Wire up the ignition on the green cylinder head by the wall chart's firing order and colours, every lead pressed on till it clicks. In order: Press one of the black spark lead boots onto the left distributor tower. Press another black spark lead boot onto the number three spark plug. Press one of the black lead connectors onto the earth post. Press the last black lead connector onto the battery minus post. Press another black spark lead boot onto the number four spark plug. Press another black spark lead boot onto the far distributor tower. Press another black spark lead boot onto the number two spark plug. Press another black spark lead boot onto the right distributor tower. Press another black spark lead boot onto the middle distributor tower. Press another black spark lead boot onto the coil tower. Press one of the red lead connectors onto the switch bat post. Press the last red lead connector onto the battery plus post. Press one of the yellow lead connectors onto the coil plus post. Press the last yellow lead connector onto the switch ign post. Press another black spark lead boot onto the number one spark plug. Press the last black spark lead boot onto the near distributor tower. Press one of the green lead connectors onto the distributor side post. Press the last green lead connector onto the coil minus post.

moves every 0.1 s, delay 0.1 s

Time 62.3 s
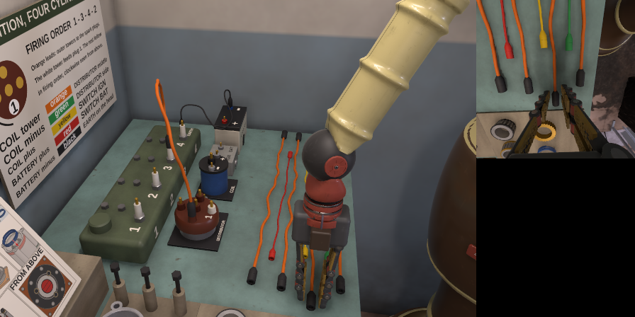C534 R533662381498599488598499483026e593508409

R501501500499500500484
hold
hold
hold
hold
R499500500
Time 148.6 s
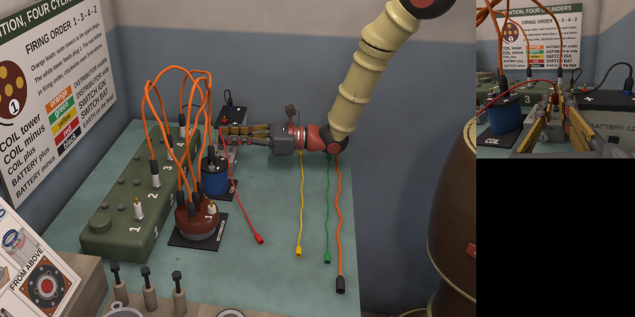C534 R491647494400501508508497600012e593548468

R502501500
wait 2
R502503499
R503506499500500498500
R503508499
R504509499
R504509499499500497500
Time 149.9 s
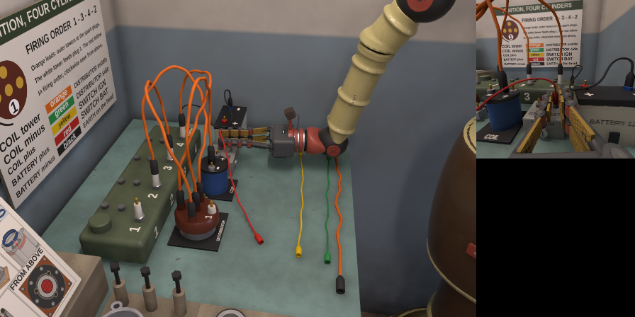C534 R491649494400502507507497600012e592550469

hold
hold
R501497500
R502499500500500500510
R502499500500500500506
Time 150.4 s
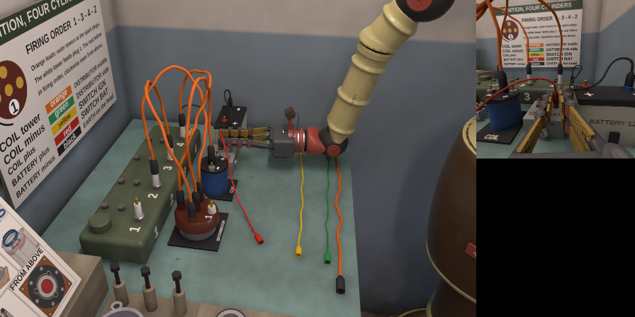C534 R491649494400502507507497600012e592550469

hold
hold
hold
R507498499
R513496498
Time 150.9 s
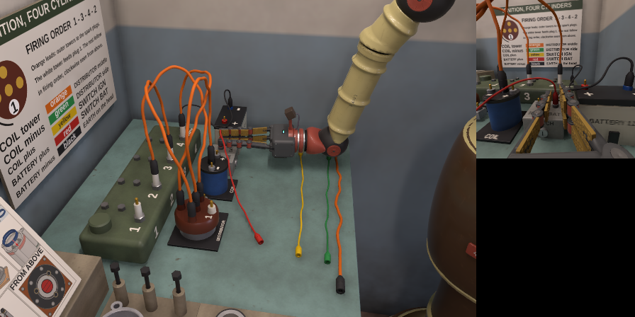C534 R491649494400502507507497600018e592550469

R518495495500498498500
R520494492500494496500
R520494483500485491500
R519496474501476485504
R518496467503468480500
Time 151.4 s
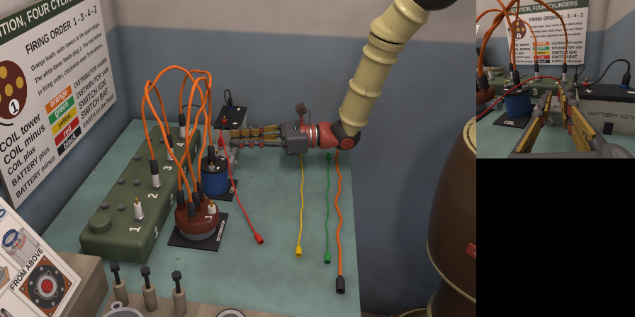C534 R500648490400509497497497600018e597543471

R519497463506463477500
R519499463510460477500
R518500465513459479500
R517502468516458482500
R515502470518457485500
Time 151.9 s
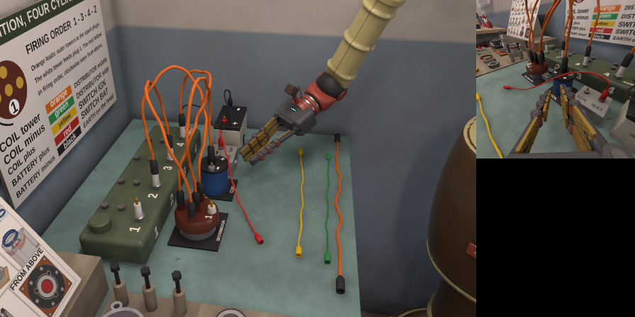C534 R510647470436550441432498573022e596523475

R514503473519457488500
R513503475519456491500
R511503478519456494500
R509502479519456497500
R507501481518455501500
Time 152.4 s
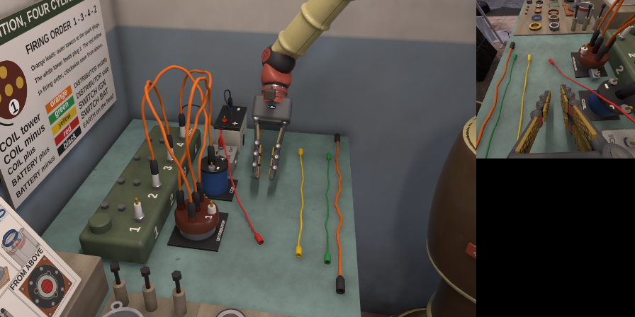C534 R515650458492576436401499511022e584520468

R506501483516454504500
R504501485514453506500
R503500486513453507500
R501499487510453509500
R500499487508453510500
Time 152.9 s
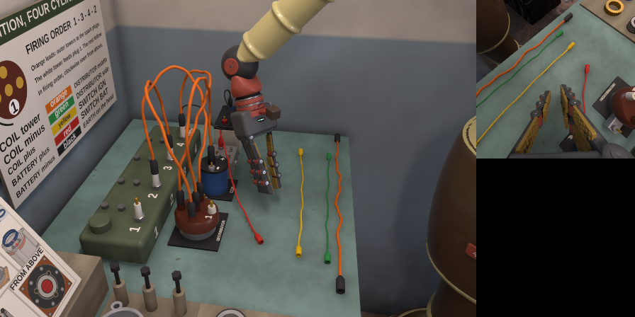C534 R518652449526591469425499433022e576518450

R499499487506453510500
R499499487504453510500
R498499487501453510500
R496498487499452509500
R495498486498452508500
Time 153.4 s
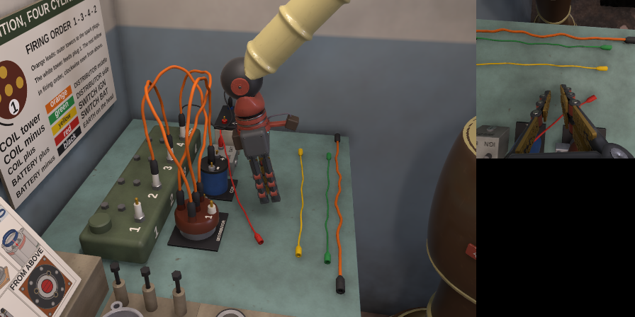C534 R517652443521598500502499400022e579512436

R494498485498453507500
R495498484497453506500
R494498484496452504500
R494498483495452503500
R494497482495453503500
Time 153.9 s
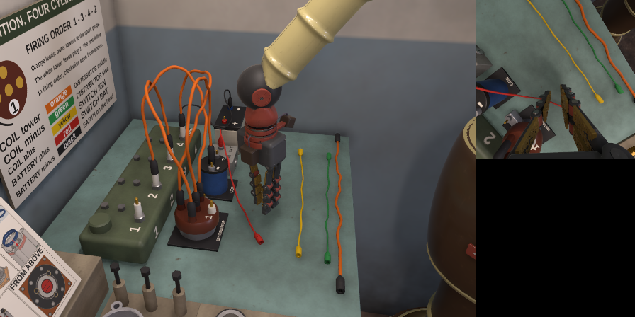C534 R513652435506600507579500438022e583508429

R495497482495454502500
R496497482495456501500
R497499484496463500500
R497500487497470500500
R499501490498478499500
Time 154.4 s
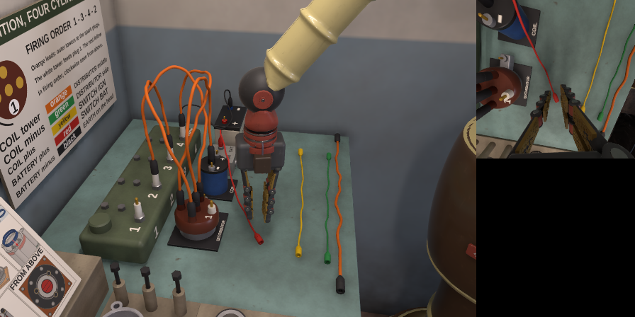C534 R510652425500600500599500514022e583507427

R500502493498485500500
R501504496499492500500
R501504499
R501502500
R501500500
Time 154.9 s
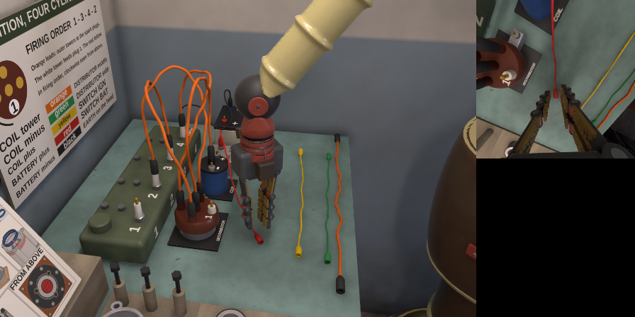C534 R509654422502600498593499538022e581509426

hold
hold
hold
R501505499
R502511499
R502515499
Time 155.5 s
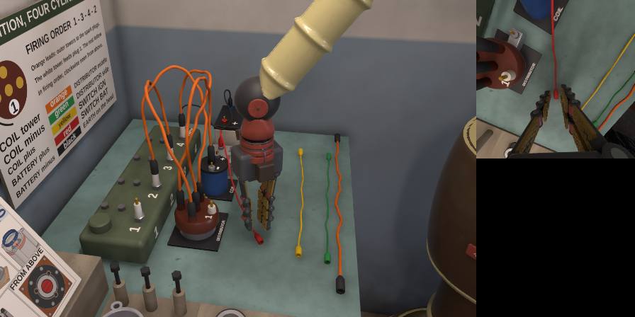C534 R509655422502600498593499537022e581510426

R502514499
R502511500
R502507500
hold
hold
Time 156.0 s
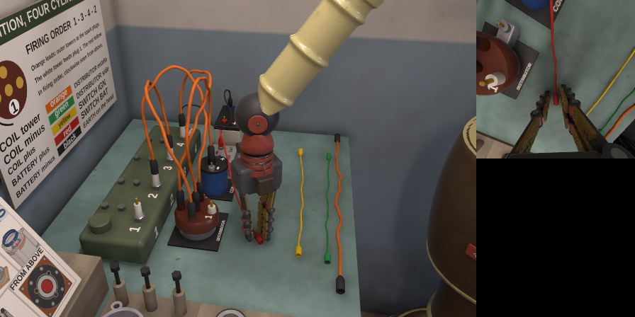C534 R509663422502600498593499537022e578515426

hold
R501500500499500500486
hold
hold
hold
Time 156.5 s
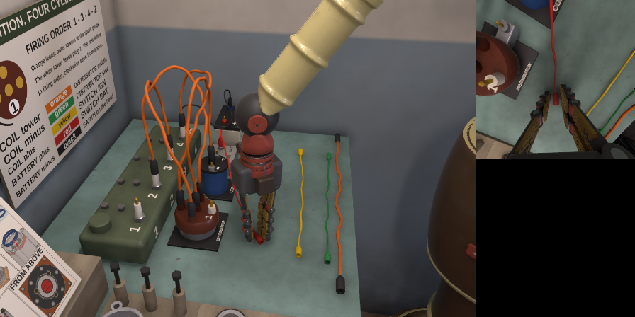C534 R509663422502600497593499537022e578515426

hold
hold
R501499499
hold
hold
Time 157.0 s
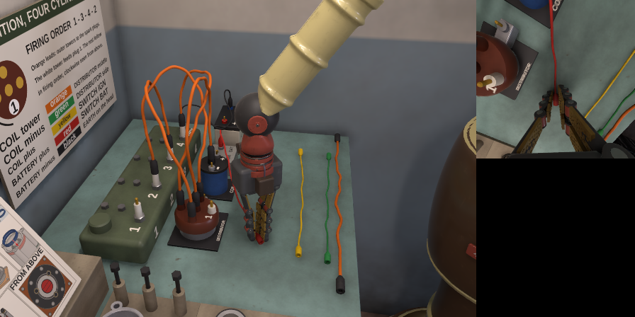C534 R509663422502600497593499537012e578515426

hold
hold
hold
R501494500
R501489501501500501500
R500486510505499503500
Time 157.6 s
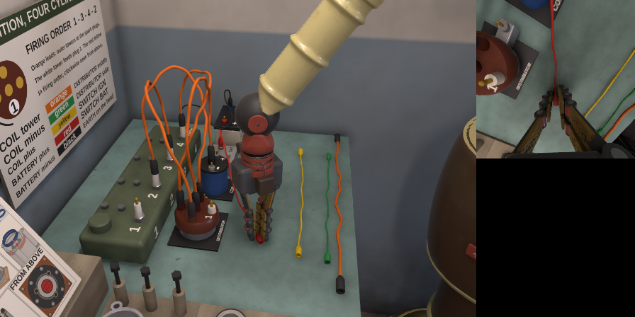C534 R509662422502600497593500537012e578514426

R500487521510499504500
R498487534515499506500
R495487543520498508500
R494485549523498510500
R494483552524497511500
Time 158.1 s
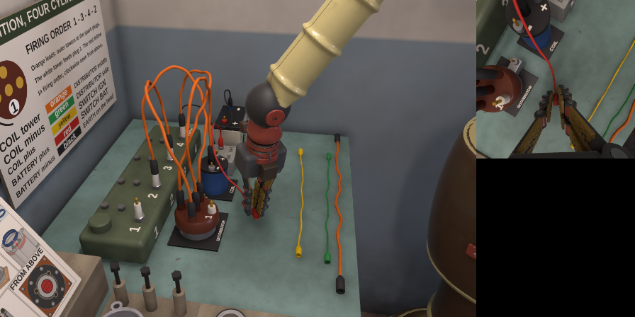C534 R508656438491598520592500540012e583510426

R493481553524497511500
R493480553524497511500
R493480553525496512500
R493480552525495513500
R493480552524495514500
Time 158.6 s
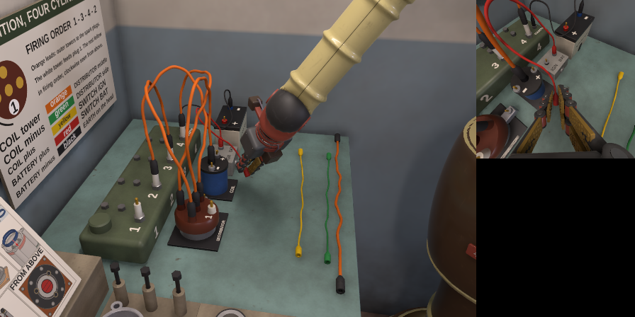C534 R504647466472578556589499546012e591513428

R493480551524494514500
R493481550525493515500e501523511
R493481548524492516500e490521514
R490481544523491516500e485521518
R489480539521491516500e483523521
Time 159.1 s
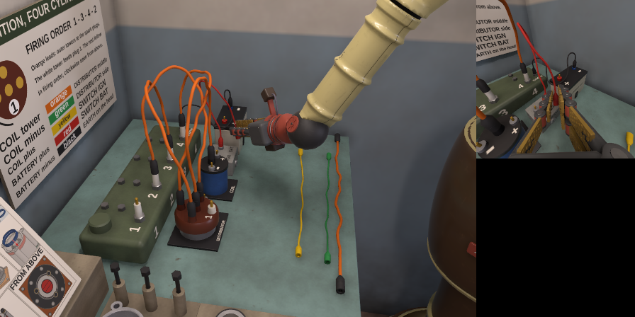C534 R499637494446535577582499558012e593525435

R490480531518491514500e483521521
R491483524514492512500e485519520
R493488518510495509500e487518516
R494494514507496507500
R496498509504498504500
